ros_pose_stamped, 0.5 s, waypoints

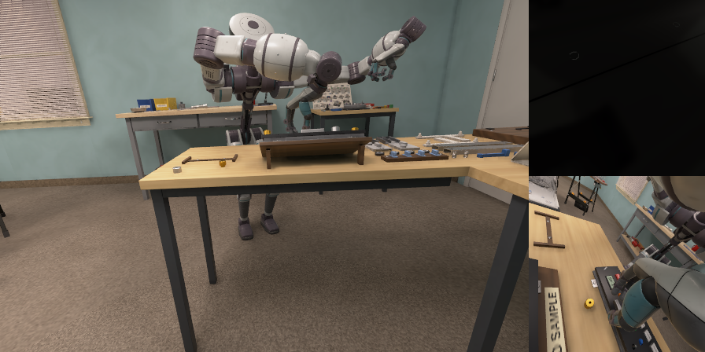R 716 11 837, -2 0 -100, -91 -42 2, 32, tips 21 32 153, 34 86 155, 9 83 154. L 521 570 1018, -1 0 -100, 33 94 0, 4, tips 25 -41 134, 26 -75 135, 9 -54 93. Base. Camera 1579 -406 969, -91 28 -31, 31 95 -5
right_pose: {position: {x: 0.7156, y: 0.0110, z: 0.8369}, orientation: {x: 0.842, y: -0.539, z: -0.009, w: 0.004}}
right_gripper: {position: 0.0317}
right_thumb: {thumb_x: 0.0211, thumb_y: 0.0324, thumb_z: 0.1528}
right_index: {index_x: 0.0341, index_y: 0.0858, index_z: 0.1548}
right_middle: {middle_x: 0.0091, middle_y: 0.0833, middle_z: 0.1544}
left_pose: {position: {x: 0.5214, y: 0.5703, z: 1.0178}, orientation: {x: -0.166, y: -0.986, z: -0.001, w: 0.005}}
left_gripper: {position: 0.0036}
left_thumb: {thumb_x: 0.0247, thumb_y: -0.0407, thumb_z: 0.1337}
left_index: {index_x: 0.0265, index_y: -0.0755, index_z: 0.1354}
left_middle: {middle_x: 0.0087, middle_y: -0.0539, middle_z: 0.0926}
base: {forward: 0.0000, left: 0.0000, turn_left: 0.000}

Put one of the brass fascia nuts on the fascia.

right_pose: {position: {x: 0.7323, y: -0.0196, z: 0.8167}, orientation: {x: 0.964, y: -0.267, z: -0.006, w: 0.019}}
right_gripper: {position: 0.0307}
right_thumb: {thumb_x: 0.0213, thumb_y: 0.0325, thumb_z: 0.1528}
right_index: {index_x: 0.0341, index_y: 0.0834, index_z: 0.1549}
right_middle: {middle_x: 0.0091, middle_y: 0.0839, middle_z: 0.1544}
left_pose: {position: {x: 0.5212, y: 0.5699, z: 1.0183}, orientation: {x: -0.166, y: -0.986, z: -0.001, w: 0.004}}
left_thumb: {thumb_x: 0.0246, thumb_y: -0.0405, thumb_z: 0.1337}
left_index: {index_x: 0.0261, index_y: -0.0755, index_z: 0.1354}
left_middle: {middle_x: 0.0086, middle_y: -0.0545, middle_z: 0.0924}
base: {forward: 0.0000, left: 0.0001, turn_left: 0.000}
